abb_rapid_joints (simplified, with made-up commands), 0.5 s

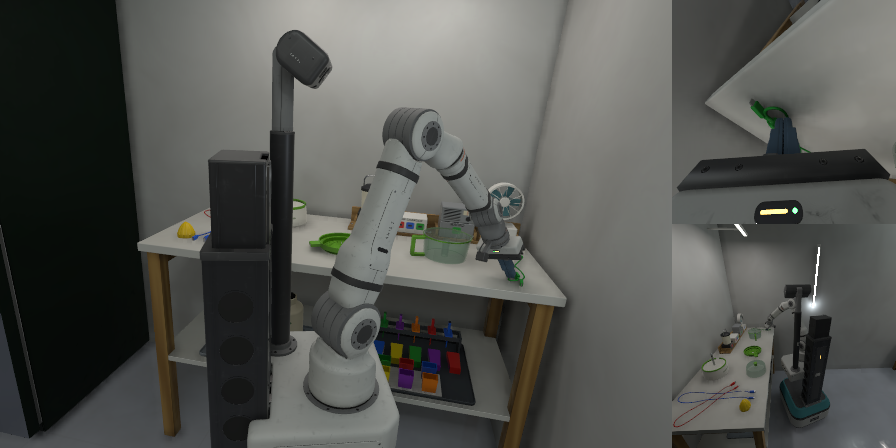R joints -30 15 113 -29 21 11, 575 252 20, 55 12 -83, -59 75 -29, 0. Torso joints 237. Base. Camera -70 -689 452, 13 95 -30, 99 -12 6
MoveAbsJ [-29.9,14.9,113.4,-28.6,21.3,11.1], v10, fine, tool0;
g_MoveTo 0.0;
Set_torso [237.3];
Set_base [0.0,0.0,0.0];

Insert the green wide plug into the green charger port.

MoveAbsJ [-27.3,15.0,112.8,-8.3,20.6,-6.6], v200, fine, tool0;
g_MoveTo 5.0;
Set_base [0.2,0.0,0.0];
